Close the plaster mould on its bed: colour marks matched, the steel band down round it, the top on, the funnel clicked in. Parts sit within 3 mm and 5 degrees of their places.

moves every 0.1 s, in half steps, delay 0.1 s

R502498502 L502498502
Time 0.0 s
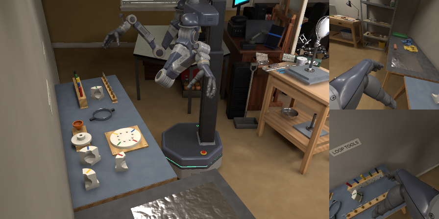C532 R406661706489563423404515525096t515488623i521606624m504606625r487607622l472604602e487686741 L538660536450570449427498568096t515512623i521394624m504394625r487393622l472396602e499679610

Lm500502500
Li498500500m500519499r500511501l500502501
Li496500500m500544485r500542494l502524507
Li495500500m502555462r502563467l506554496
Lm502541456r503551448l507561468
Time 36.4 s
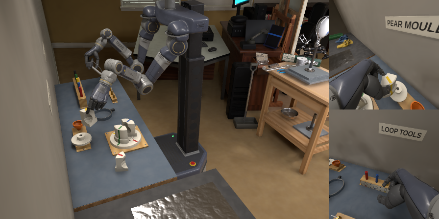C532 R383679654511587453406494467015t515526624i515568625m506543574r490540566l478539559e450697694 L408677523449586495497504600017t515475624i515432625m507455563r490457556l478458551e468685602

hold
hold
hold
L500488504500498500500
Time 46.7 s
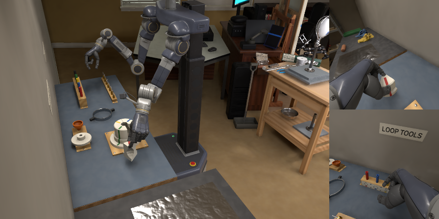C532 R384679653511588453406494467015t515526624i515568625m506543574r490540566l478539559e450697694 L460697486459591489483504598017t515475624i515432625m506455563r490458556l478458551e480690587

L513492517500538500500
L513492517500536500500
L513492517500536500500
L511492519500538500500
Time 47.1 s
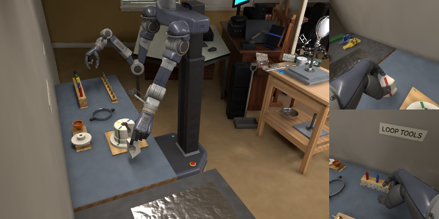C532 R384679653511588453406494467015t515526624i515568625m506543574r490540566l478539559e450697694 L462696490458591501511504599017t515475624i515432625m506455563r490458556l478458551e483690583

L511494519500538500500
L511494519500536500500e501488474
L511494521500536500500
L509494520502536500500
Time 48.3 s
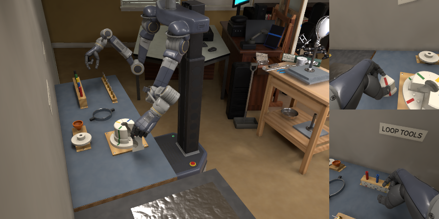C532 R384679653511588453406494467015t515526624i515568625m506543574r490540566l478539559e450697694 L466695499464591523560504580017t514475624i515432625m506455563r490457556l478458551e487686571

L505496520500536500500
L505494522500536500500
L501494522500536500500
L499496522500536500500
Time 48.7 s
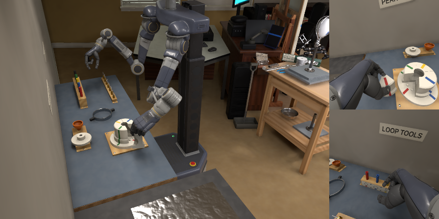C532 R384679653511588453406494467015t515526624i515568625m506543574r490540566l478539559e450697694 L467694503471591531578504563017t514475624i515432625m506455563r490457556l478458551e488685567

L499498524500538500500
L497496524500538500500e523496481
L495496522500536502500e553508480
L495500522502536500500e569510479
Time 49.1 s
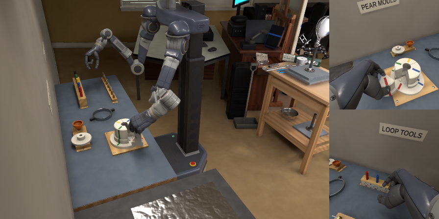C532 R384679653511588453406494467015t515526624i515568625m506543574r490540566l478539559e450697694 L466694507481591537592504538017t514475624i515432625m506455563r490457556l478458551e491683563

L493500524502536500500e565502477
L491500524500536502500e553494478
L489500522500536502500e543488476
L487500521500536500500t503485497e535482474
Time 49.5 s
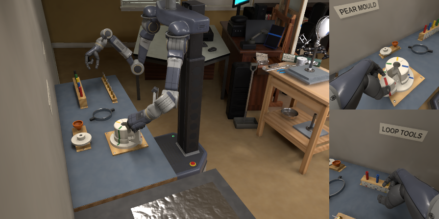C532 R384679653511588453406494467015t515526624i515568625m506543574r490540566l478539559e450697694 L465695512492591542599504511017t514475624i515432625m506455563r490457556l478458551e505683559

L487500521500536500500e527478473
L485502519500536500500e519474473
L483502517500536500500e513470471
L483500517500536500500e507468470
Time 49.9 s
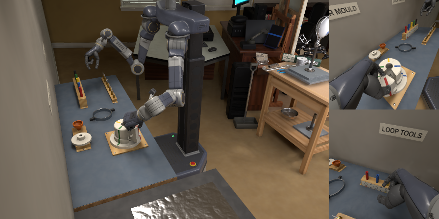C532 R384679653511588453406494467015t515526624i515568625m506543574r490540566l478539559e450697694 L462695516504590542599503483017t515475624i515432625m506455563r490457556l478458551e511679553

L483500517500536500500e501466472
L483500517500534502500e497466474
L485500515500528502500e495470478
L489500512500522500500e493474482
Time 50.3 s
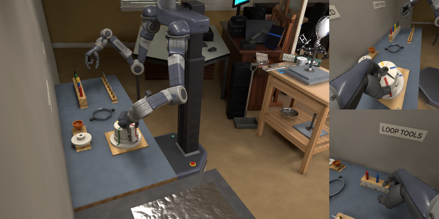C532 R384679653511588453406494467015t515526624i515568625m506543574r490540566l478539559e450697694 L458696519515590540591504458017t515475624i515432625m506455563r490457556l478458551e512672547

L494500508500516500500e493482488
L496498506500508500500e492488492
hold
hold
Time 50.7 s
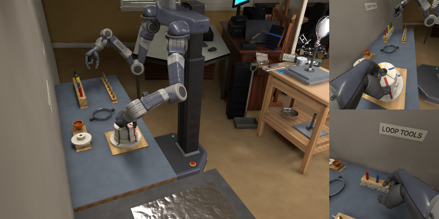C532 R384679653511588453406494467015t515526624i515568625m506543574r490540566l478539559e450697694 L457696520519590539586503449017t515475624i515432625m506455563r490457556l478458551e511668544

Lt501485496
hold
hold
L500498502500502500500
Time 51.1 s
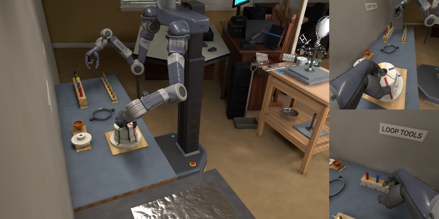C532 R384679653511588453406494467015t515526624i515568625m506543574r490540566l478539559e450697694 L457696520519590539586503449017t515475624i515432625m506455563r490457556l478458551e511668544

L498500506500504500500
L492502510500506500500
L489506512500506498500
L492508508500504498500e494492496
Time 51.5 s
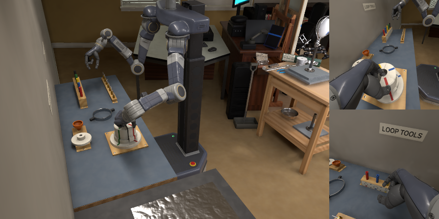C532 R384679653511588453406494467015t515526624i515568625m506543574r490540566l478539559e450697694 L455697521520590538584503447017t515475624i515432625m506455563r490457556l478458551e510667544

L496510504e500492494
L500510502500502500500e504494496
L502508504e502496498
hold
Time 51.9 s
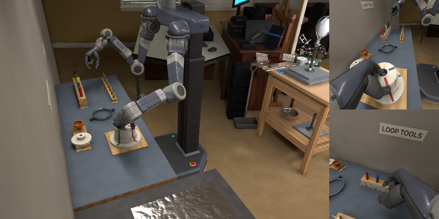C532 R384679653511588453406494467015t515526624i515568625m506543574r490540566l478539559e450697694 L454700521522590538583503445017t515475624i515432625m506455563r490457556l478458551e510666543

hold
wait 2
Lt500492498i501507498
Lt499500500i500500501
L500500504t500501500i500498500
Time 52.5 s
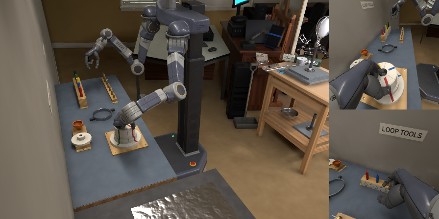C532 R384679653511588453406494467015t515526624i515568625m506543574r490540566l478539559e450697694 L454700521522590538583503445017t515476624i515432625m506455563r490457556l478458551e510666543

L500498504t500502500i500497500
Lt500503500i500497500
L502498502t500504500i500497500
Lm500500501
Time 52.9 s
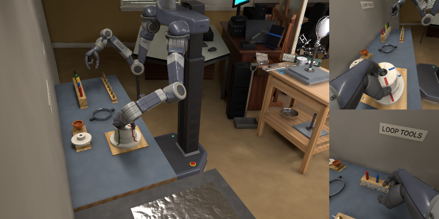C532 R384679653511588453406494467015t515526624i515568625m506543574r490540566l478539559e450697694 L454700521522590538583503445021t515478624i515429625m506455563r490457556l478458551e510666543

Li500498500m500501505r500500503l500501501
R504500500 L502494504m500502507r500501504l501502505
R511504488500508500500 L502476504m500501507r500502507l500501504e506490492
R521510473498516500500 L498456506498500502500t500495500i500504500m500500507r500502508l501501507e513480487
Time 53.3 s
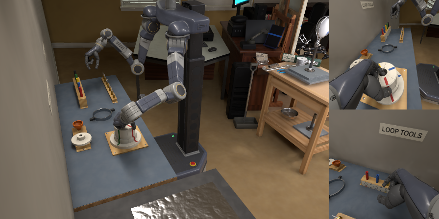C532 R384679653511588453406494467015t515526624i515568625m506543574r490540566l478539559e450697694 L454699521522590538583503445025t515481624i515426625m506457568r490457558l478459553e510666543

R534518456498526500500 L479442521496504504500i500505500e511472484
R543524442498532500500 L456440540494506506500t500495500i500505500e507466482
R547526436498536502500 L437460557494506506500e499474488
R545526436496538502500 L427486569496506508500t500493499i501508499m500500498r500500498l500500499e482494497
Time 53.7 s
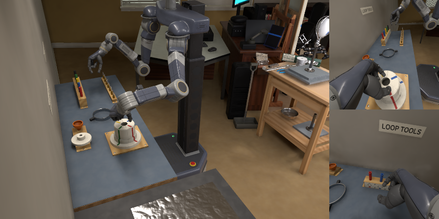C532 R390683643503587451401494485015t515526624i515568625m506543574r490540566l478539559e460700695 L449689525521592535582503443018t515477624i515430625m507457574r490459566l479461559e513660540

R545528436496538500500 L421508572496506508500t500499500i501503500m500499500r500500499l500501500e468510509
R545530436496538500500 L421520570494506508500t500493498i501508498m500500499r500500498l500500499e459518514
R545532434498538502500 L425526569494506508500t500502500i500497500m500500501r500500501l500500501e457518516
R547534436498538502500 L427530569494506508500e457516516
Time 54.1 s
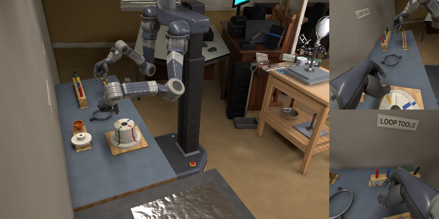C532 R401690626486586451402493517015t515526624i515568625m506543574r490540566l478539559e468701695 L430690542517594529578505438009t515471623i516437624m507457573r490459565l478461559e504662542

R545532436496538502500 L427534567494506508500i499495501
R543534436496538500500 L427538567494506508500t500502501
R543538438498538500500 L429540565494506510500l501500500
R543540440498538502500 L431542563496506510500
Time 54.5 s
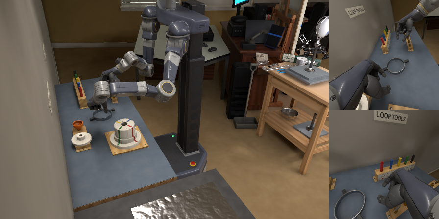C532 R410698612471585455410493544015t515526624i515568625m506543574r490540566l478539559e465699685 L413698556514596524575506434015t515475624i515432625m507457574r490459566l478461560e494665546

R541544442498536502500 L433546561496506508500
R537548446498534500500 L437546557494506508500
R528544461498528500500 L452540548494506508500
R519538477498522500500 L466534534496504506500
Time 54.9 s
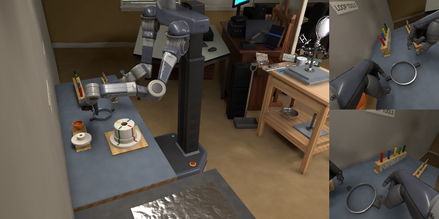C532 R418707600460584463424492564015t515526624i515568625m506543574r490540566l478539559e465695674 L400707567510597520571507430016t515475625i515432625m507457574r490459566l479461560e486667551

R510528490498514500500 L481524521498502504500
R504516498498508500500 L491514512
L498504506500500502500
L500500502
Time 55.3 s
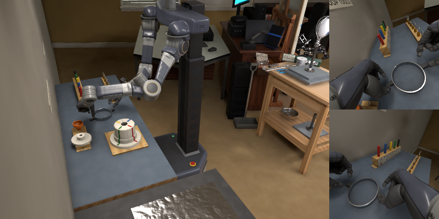C532 R420714597455583467432493573015t515526624i515568625m506543574r490540566l478539559e466693669 L394714571508598518570508429016t515475625i515432625m507457574r490459566l479461560e481668555

R500500502500500500500
hold
hold
R502510502 L502510504
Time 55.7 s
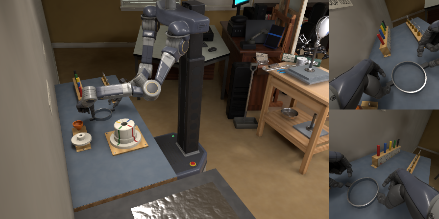C532 R420714597455583467432493573015t515526624i515568625m506543574r490540566l478539559e466692669 L394714571507598518570508429016t515475625i515432625m507457574r490459566l479461560e481669555

R502522502 L502522504
R502528502 L502526502
R502526502t500504500i500496500 L502524502t500495500i500504500
R502520502i501495499r500500499 L502518502t500495499i500503499
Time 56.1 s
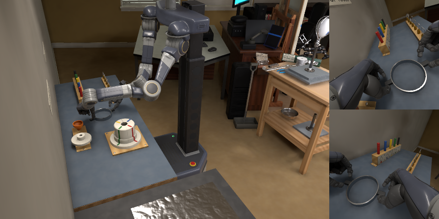C532 R420718597455583467432493573015t515526624i515568625m506543574r490540566l478539559e466693669 L394718571507598518570508429016t515475625i515432625m507457574r490459566l479461560e481670556

R502512502t500503500i500496500r499500500 L500512502t500490498i501508498m500500498r500500498l500500498
Rt500504499i501495499r500500499 Lt500498500i500502500m499500500r500501500l500501500
Rt500510497i501490497m500500497r500500497l501500498 Lt501494499i501506499m500500499r500500499l500500499
Rt500501500i500499500m499500500r501500500l501500500 Lt500501501i500498501m500500502r500500501l500500501
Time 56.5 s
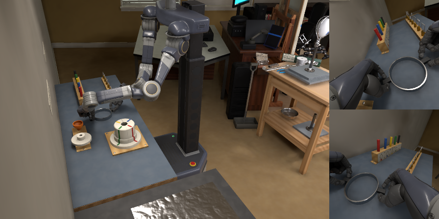C532 R420721597455583467432493573007t515531624i516562625m506543574r490540566l478539559e467693670 L394721571508598518570508429006t515468624i516438624m506457573r490460566l479461559e481671557

Rt500504499i500497499m500500499r500500499l500500499 Lt500498501i500501501
Rt501509497i501491497m500500497r500501498l500501498 Lt499500500i500499500m500500501
Rt501514496i502486495r500500497l500500497 Lt501491498i501508498m500500498r500500498l501500499
Rm500500497r500500497l501501498 Lt501484495i502515495m500500497r500500497l501500497
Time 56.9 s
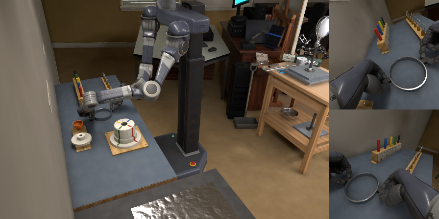C532 R420721597455583467432493573002t515534623i516558624m506544571r490541563l479540556e467693670 L394721571507598518570508429003t515466624i516439625m507457574r490460566l479461559e481671557

Rm500500497r500500497l501501498 Lt501484494i502516495m500500497
Rt501513496m500500497l501501498 Lm500500497r500500497l501500497
Ri502487496m500500497r500500497l500500498 Lm500500497r500500497
Rm500500497l500500498 Lm500500497l501499498
Rm500500497r500501497l500500498 Lt502485495m500500497r500500497l500500498
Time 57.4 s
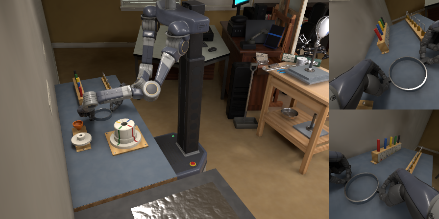C532 R420721597455583467432493573002t515535623i516558624m506544567r491540559l479540554e467693670 L394721571507598518570508429001t515464623i516441625m507457569r490460561l479461555e481671557

hold
Rm500501498r499501498l500501498 Lm500500497r500499497l500500498
hold
L502498504m500500497r500499498l500499498
Rm500500499r500502499
hold
Lm500499499r499499499l500499499
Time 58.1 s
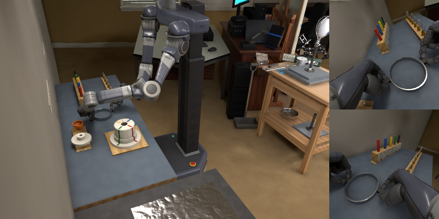C532 R420721597455583467432493573002t515534623i516558625m507545563r490543556l478541551e467693670 L394721572507598518570508429001t515465624i516441625m507456564r490459557l478459551e481671557

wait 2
R498480504500494500500 L506478500500494500500m500499499r500498499l500499500
R496458506500486500500 L510456494500486500500
R498438502500476500500 L523436481500478500500e543498474
R502428494500470500500 L533426470500470500500e556500469
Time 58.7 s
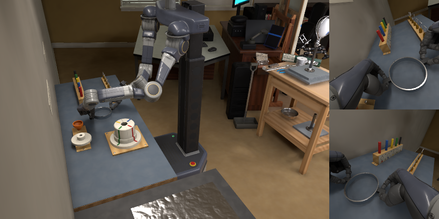C532 R420715597458584464427493568002t515534623i516558625m507545563r490543556l478541551e466694673 L395715570506598519575508434002t515464624i516441625m507455563r490457556l478458551e487671554

R507428482500466502500 L544428456500466500500e563504473
R511436468500466502500 L553438446500466500500e565504479
R516446459498466500500 L559446439500466500500
R520456455498464500500 L563456435500466500500
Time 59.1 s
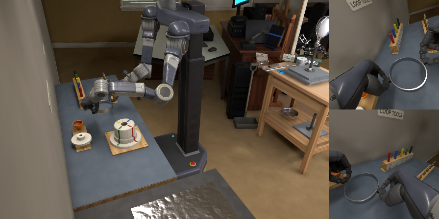C532 R421702593467584456414492550002t515534623i516558625m507545563r490543556l478541551e465694673 L404702561501598519587508452002t515464624i516441625m507455563r490457556l478458551e498672549

R522464451500464500500 L565464435500466500500
R523470445500466500500 L567470433500466498500
R523476441498466500500 L569476431500466498500e562504501
R525480439498464500500 L569480433500466500500e562504503
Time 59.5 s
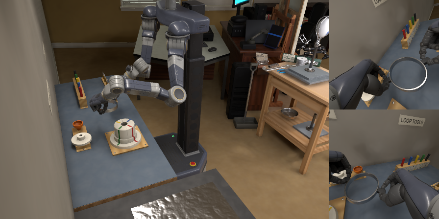C532 R427694579481584448403493523002t515534623i516558625m507545563r490543556l478541551e463691668 L420693544496598519598508480002t515464624i516441625m507455563r490457556l478458551e516675549

R525484439498464500500 L571484435500466500500
R525488437498466500500 L571488435500466500500
R523492435498466500500 L571492435500466498500
R525496433500464500500 L571496437500468498500
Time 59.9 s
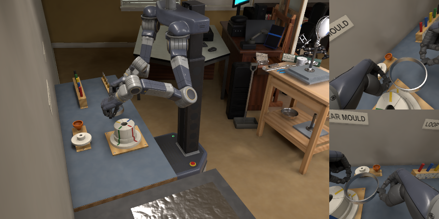C532 R432691567494583445400493500002t515534623i516558625m507545563r490543556l478541551e461689664 L433690530491598518600509504002t515464624i516441625m507455563r490457556l478458551e526676551

R525498431500464500500 L569500439500468500500e541506518
R523500433498466500500 L567502443500468500500e539506518
R521504443498472500500 L558504453500472500500
R516506455498478500500 L544508466498478500500
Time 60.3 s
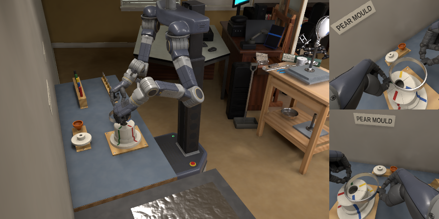C532 R439691549510583446405493471002t515534623i516558625m507545563r490543556l478541551e459683657 L450691515486598515595508532002t515464624i516441625m507455563r490457556l478458551e536679557

R511506472498486500500 L527508479498486498500
R507504488498492500500t503513496 L514506491500492498500
R502502496
L502500502
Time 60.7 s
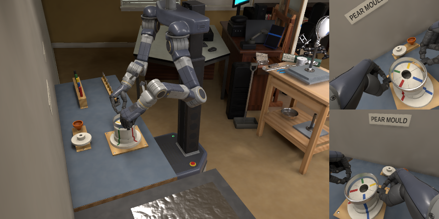C532 R441693543515583446408492462002t515534623i516558625m507545563r490543556l478541551e458681655 L455692510486598513591508541002t515464624i516441625m507455563r490457556l478458551e537680559

R502498502
hold
R502500504
R502506504500500502500 L498506504500502502500
R502512502500502504500 L498514502500502504500
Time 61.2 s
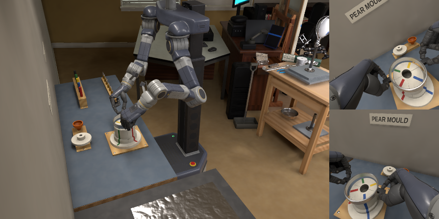C532 R441693543515583446408492462002t515534623i516558625m507545563r490543556l478541551e458682656 L455693510486598513591508541002t515464624i516441625m507455563r490457556l478458551e537680559

R502516502 L498516502
R502518502 L500516504
R502524502 L502522504
R502530502 L502528504
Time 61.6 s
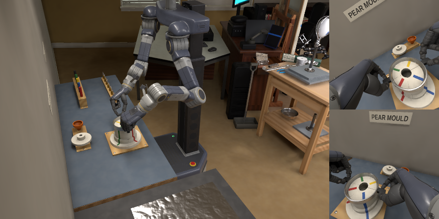C532 R441696543513583446408491463002t516534623i516558625m507545563r490543556l478541551e459682656 L455696510484598514591509540002t515464624i516441625m507455563r490457556l478458551e537682561

R500536502502500500500 L500534502
R500536502 L500538502
R502536502 L500538504e501510514
R502534502 L500534504
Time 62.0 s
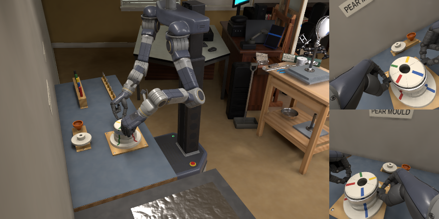C532 R441704543513584447408491463002t516534623i516558625m507545563r490543556l478541551e459684658 L455703510484598514591509540002t515464624i516441625m507455563r490457556l478458551e536685564

R500526502 L500526504
R500518502 L502520504
L502510502
hold
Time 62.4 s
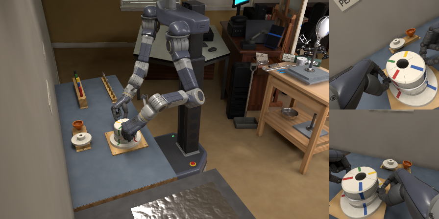C532 R441710543513583447408491463002t516534623i516558625m507545563r490543556l478541551e460685659 L455710510484598513591509540002t515464624i516441625m507455563r490457556l478458551e536687566

hold
Rt501510497i502490496 Lt501489497i502511496
Rt500503499i500497499 L500500502t501496499i501504499
R500500502t500499500i500501500 Lt500501500i500499500
R500498502t500498500i500502500 L500498502t500502500i500498500
Rt500497500i500503500 Lt500503500i499497500
L502496502
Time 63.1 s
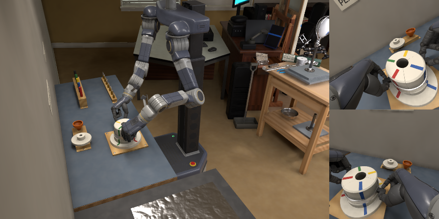C532 R441710544513584447408491463005t516533623i516560625m507545563r490543556l478541551e460685659 L455710510484598514591509540004t515466624i516439625m507455563r490457556l478458551e536687566

hold
Ri500502500m500500502r500499502l500499502 Lt500503500m500500502r500501502l500501501
R502498502t500498501m500499507r500498506l500498505 Li500499500m500501507r500502506l501502505
Ri499502501m500500506r500499505 Lt500503500m500501505r500502504l500501504
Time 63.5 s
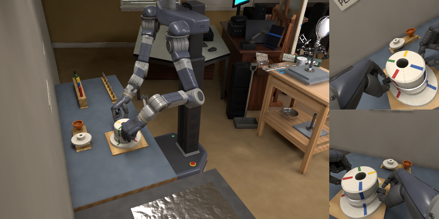C532 R441710543513584447408491463008t516531623i516562625m507545563r490543556l478541551e460685659 L455710510484598514591509540008t515468624i515437625m507455563r490457556l478458551e536687566

R500488506t499498501i499502501m500500503r500499503 L500488502498502500500i500499500m499501507r500502506l501502504
R497472512502500502500m500499504r500498503l501499503 L502470500498504500500m499501505r500501505l501502503
R491462532510496508500r500498504 L498452496492508498500t501509500i500491500m499500505r500501505l501501503
R481460561517492517500m499500505l501499502 L490438490484516493500t501516500i500484500m500500502r500500502
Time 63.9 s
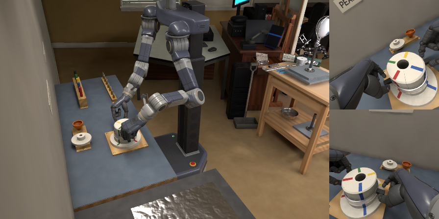C532 R440707544513584447408491463011t515528625i515565626m507544569r490541562l478539556e460685659 L455707510484598513592509539010t514471624i515435625m506457571r490460563l478461556e536686565

R474462583523490521500m500500502l500500502 L472438491480524491500m500500502r500500501l500500502
R474462589525488523500m500501502r500501501 L450448498478526493500t500509500e479454445
R476464591525488523500r500501501 L436464507478526493500m500500501l500500501
R476466593523488525500 L429478513476526495500
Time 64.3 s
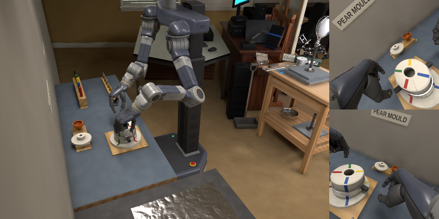C532 R435699560503592461413484454011t515528625i515565626m507543573r490539565l479538559e457688665 L449695507491600502597508522033t515486624i515420625m506457574r490460566l478461559e534677554

R476468593523488527500 L425490519476526497500
R476468593523488527500e486514537 L425498523476526499500
R476468593521488527500 L427504525476526499500
R478468595521488529500 L429508525476526501500
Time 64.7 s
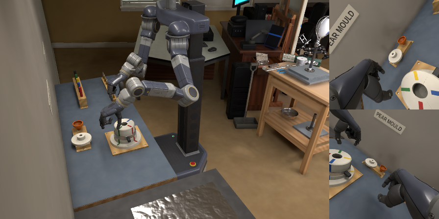C532 R428691583485596478422475442012t515528625i515565626m507544574r490540566l479539559e455694677 L430693510493598484600507499035t515488624i515419625m506457574r490460566l478461559e523672547

R478468595521488529500 L429512527476526503500
R478470595519488529500 L431516527476524503500e464494494
R478470593517488531500 L431518529476526505500
R480472591515490531500 L433520527476526505500
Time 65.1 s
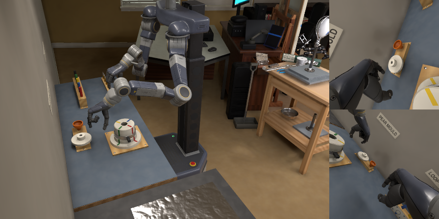C532 R422684604465593489435468431012t515528625i515565626m507544574r490540566l479539559e457698688 L414696515488594468597505478035t515488624i515419625m506457574r490460566l478461559e514671546

R482476581513492527500 L435524527478524507500
R485480565511492521500 L437526527478524509500
R490486546507494514500 L447526524480522507500
R495492528504498510500 L461524516486518505500
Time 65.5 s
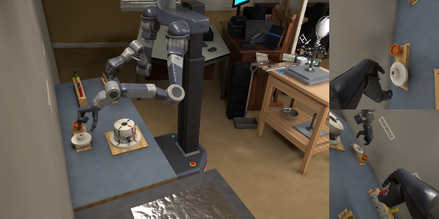C532 R417680619450587494445463425012t515528625i515565626m507544574r490540566l479539559e462700696 L401700519478587457592505461035t515488624i515419625m506457574r490460566l478461559e508672547

R499496514 L477518511490512506500
R500498506 L490512508494506504500
L498506504498504502500
L500502504
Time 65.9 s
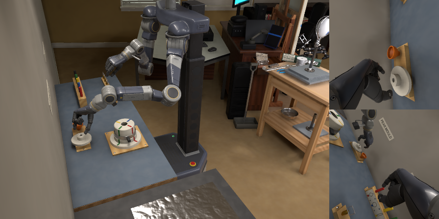C532 R416678623447584495448462424012t515528625i515565626m507544574r490540566l479539559e465701698 L394705521471583452588504452035t515488624i515419625m506457574r490460566l478461559e505673549

hold
R502498502500498500500
hold
hold
